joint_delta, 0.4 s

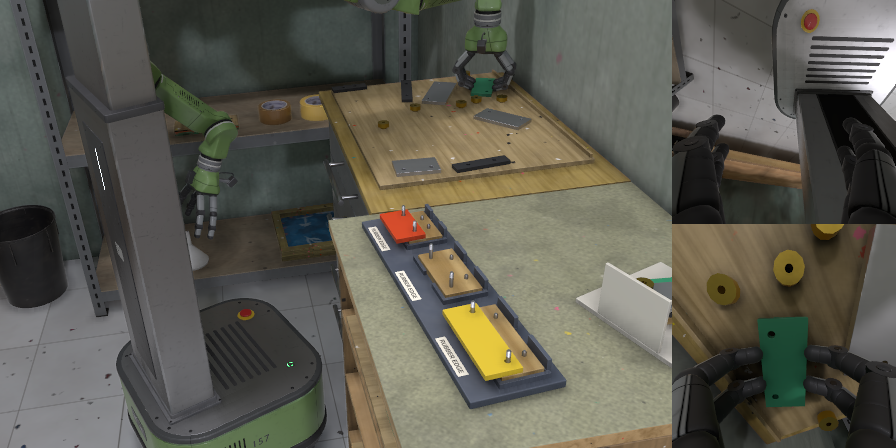R joints 1 48 10 34 144 111 12, 673 -208 878, 0 0 -100, -66 75 0, 40, tips 18 -28 131, 18 28 131, -18 28 131, -18 -27 131. L joints -6 -33 17 62 159 83 -109, 59 189 552, -42 0 -91, 0 -100 0, 126, tips 18 74 147, 18 -74 147, -18 -74 147, -18 74 147. Torso joints 747. Base. Camera -452 -1395 1465, 44 74 -50, 84 -53 -5

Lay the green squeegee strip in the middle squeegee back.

R499499503501498504498485t500509496i500486494m500486494r500513494 B500500500
